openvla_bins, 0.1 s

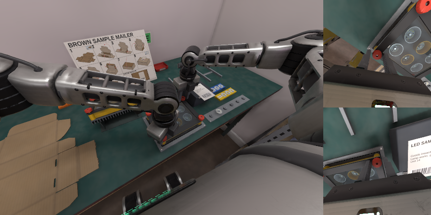R 109 -50 553, 0 65 76, 89 -36 30, 36. L 7 112 412, 0 64 76, 56 -63 53, 36. Base. Head -23 50. Camera 459, 0 -64 -77

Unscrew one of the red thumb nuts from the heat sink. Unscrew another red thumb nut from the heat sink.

128 128 128 128 158 163 83 128 128 128 128 157 163 83 128 128 128 128 128
